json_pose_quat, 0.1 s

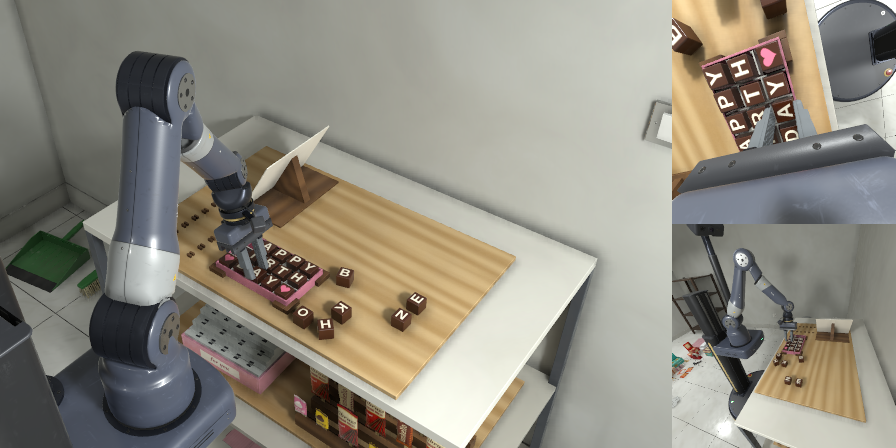R 408 72 59, 0 -26 -97, -100 2 -1, 29. Base. Camera -393 -717 1085, 62 46 -63, 59 -81 0
{"arm": {"position": [0.408, 0.072, 0.059], "rotation": [0.089, 0.693, -0.709, 0.094], "gripper": 0.029}, "base": [0.000, 0.000, 0.000]}

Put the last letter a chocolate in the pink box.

{"arm": {"position": [0.408, 0.072, 0.053], "gripper": 0.027}}
